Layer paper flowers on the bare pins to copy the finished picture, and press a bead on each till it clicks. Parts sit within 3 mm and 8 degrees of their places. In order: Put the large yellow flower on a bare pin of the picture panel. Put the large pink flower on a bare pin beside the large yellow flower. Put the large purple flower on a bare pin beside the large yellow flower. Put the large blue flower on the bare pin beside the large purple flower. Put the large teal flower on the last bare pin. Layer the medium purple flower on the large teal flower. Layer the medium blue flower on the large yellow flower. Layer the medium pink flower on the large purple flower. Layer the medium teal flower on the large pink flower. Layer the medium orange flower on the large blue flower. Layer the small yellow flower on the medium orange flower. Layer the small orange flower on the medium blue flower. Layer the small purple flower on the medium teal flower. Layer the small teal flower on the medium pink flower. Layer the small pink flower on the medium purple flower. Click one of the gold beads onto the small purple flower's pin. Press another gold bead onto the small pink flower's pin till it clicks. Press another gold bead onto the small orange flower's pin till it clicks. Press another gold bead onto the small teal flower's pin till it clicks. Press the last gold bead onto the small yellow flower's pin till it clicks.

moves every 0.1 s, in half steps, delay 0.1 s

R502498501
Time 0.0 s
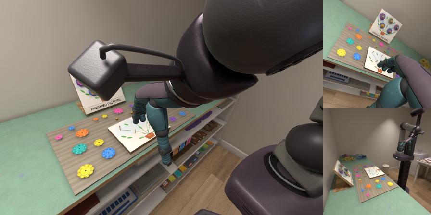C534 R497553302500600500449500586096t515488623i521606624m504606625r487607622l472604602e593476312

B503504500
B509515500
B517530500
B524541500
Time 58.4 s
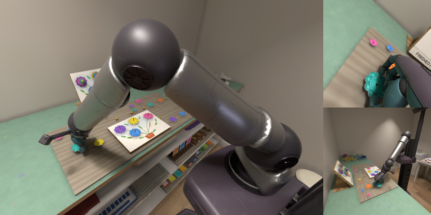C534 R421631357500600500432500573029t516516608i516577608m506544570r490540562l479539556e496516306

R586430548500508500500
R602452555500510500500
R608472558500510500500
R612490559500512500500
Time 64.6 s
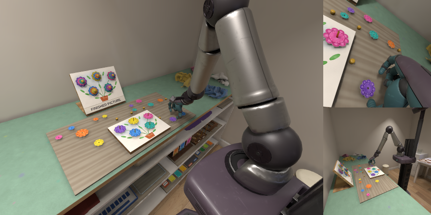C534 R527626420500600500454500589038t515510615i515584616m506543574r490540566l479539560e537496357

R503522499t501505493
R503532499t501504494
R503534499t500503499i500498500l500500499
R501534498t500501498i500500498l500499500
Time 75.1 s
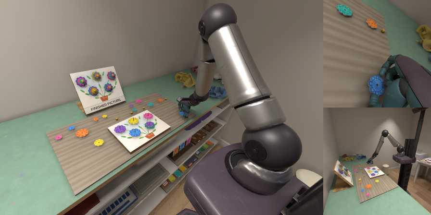C534 R543636436500600500469500595024t517519606i517575607m506543574r490540566l478539559e539507371

hold
Rt500502500i500496501
Rt500498500i500499500
Rt500501499i501497499m500500498r500500499l501500499
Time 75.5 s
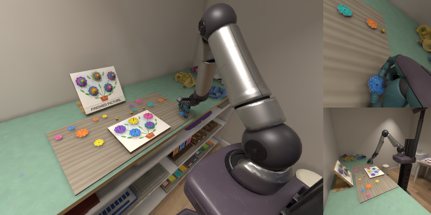C534 R543636436500600500469500595020t517522606i517571608m506543574r490540566l478539559e539507371

R503498499t500502499m500500497r500500497l501500497
R503494499t500505499i500496499m500500497
R501482498i500496499m500500497r500500497
R501468498m500500497r500500497l500501498
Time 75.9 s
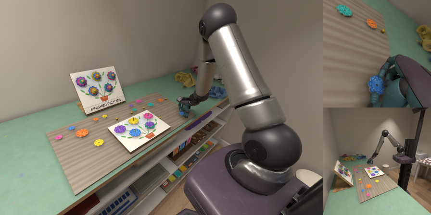C534 R543636436500600500469500595020t517522606i517571608m506543571r490540563l479539557e539507371

R490450493m500500497r500501498
R475430487500498500500i501495498r500501498l500501498
R446422474500496500500
R418424462500494500500
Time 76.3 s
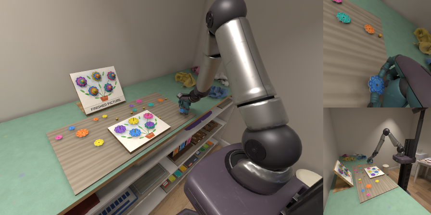C534 R540627435500600500469500595020t517522607i517571608m506543568r490541560l479540555e545498364

R396444453500494500500
R385468448500494500500
R380488446500492500500
R380496446500492500500
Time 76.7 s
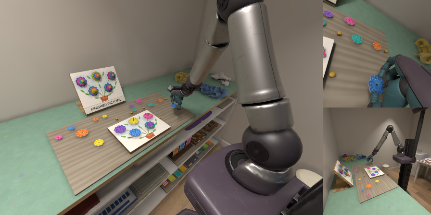C534 R525618428500600500466500594020t517522607i517571608m506543568r490541560l479541554e542493355

R382498445500492500500
R382498445499492502500
R382498446499492502500
R382498446500494500500
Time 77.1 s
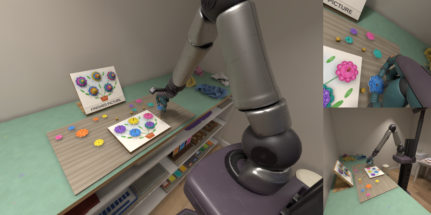C534 R504618419500600500461500592020t517522607i517571608m506543568r490541560l479541554e530493346

R382500446500494500500
R383500447500492500500
R400500454
R422502464500494500500
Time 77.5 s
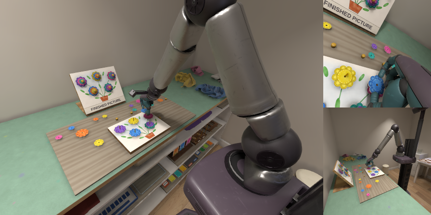C534 R483618410500600500458500591020t517522607i517571608m506543568r490541560l479541554e521496338

R449506476
R475510487
R493510495
R501508498
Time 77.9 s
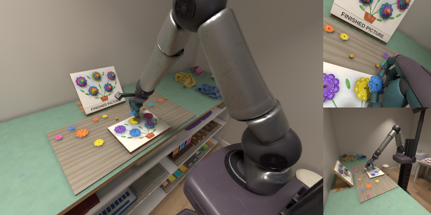C534 R472619405501600500455500590020t517522607i517571608m506543568r490541560l479541554e516498334

hold
hold
hold
hold
hold
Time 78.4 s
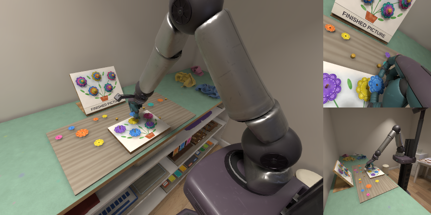C534 R472620405500600500455500589020t517522607i517571608m506543568r490541560l479541554e514499334

hold
R504498500
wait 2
R502512501
R502522501
R502524501
R502518501
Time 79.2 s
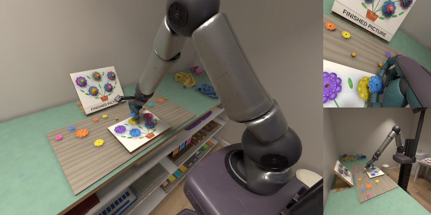C534 R472623405500600500455501589020t517522607i517571608m506543568r490541560l479541554e512501334

R502512501
R503510499
R503514499
R503518499
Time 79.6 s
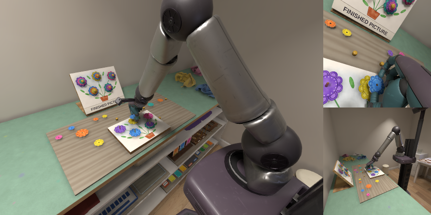C534 R471625405500600500455500589020t517522607i517571608m506543568r490541560l479541554e510503334

R503522499
R502520501
R503514499
R503508499
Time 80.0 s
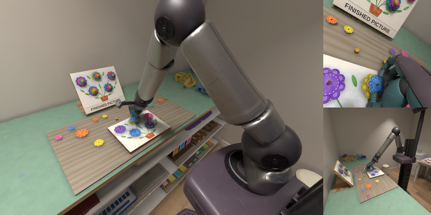C534 R471629405501600500455500589020t517522607i517571608m506543568r490541560l479541554e507506334

hold
hold
hold
R503496499t500502500i500496499
R503492499t500501500i500499500
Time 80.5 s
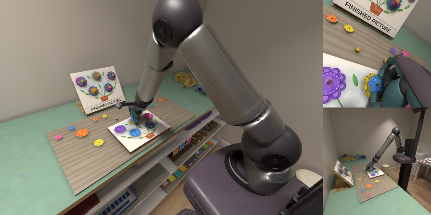C534 R471630405500600500455500589020t517522607i517571608m506543568r490541560l479541554e507506334

R502482501t500499500i500501500
R503472503t500497500i500504500
R503468514500496500500t498495500i500506499
R504474532500492500500t499495500i499506500m500500503r500500502l500500502
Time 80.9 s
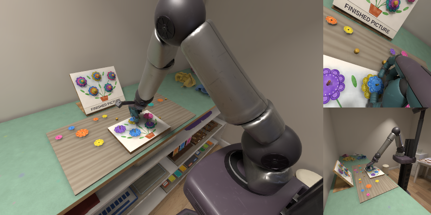C534 R471627405500600500455500589022t517521607i517572608m506543568r490541560l479541554e509505334

R502484562499486502500m500500505r500500503
R503492589500480500500m500500505r500501503
R503496608500476500500r500500502l500500502
R502498616499474502500m500500502r500500502e621534664
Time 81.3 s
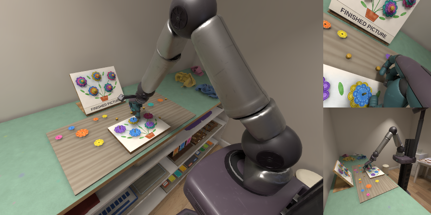C534 R471624416501600500447501585029t516516607i516578608m506543573r490541563l478541556e521503353

R502496621501472503500e640554665
R501494623501472503500r500500502l500500501e647578658
R503492623501472503500e640600639
R503494623501474503500r500499501e621620618
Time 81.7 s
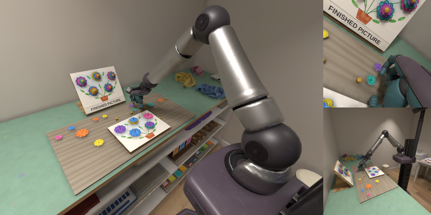C534 R471624437501600500434501575029t516516607i516578608m506543574r490541565l478540558e545515380

R503496619501474503500r500499501l501499501
R502498610501476503500
R504502587499480502500
R504506561499486502500
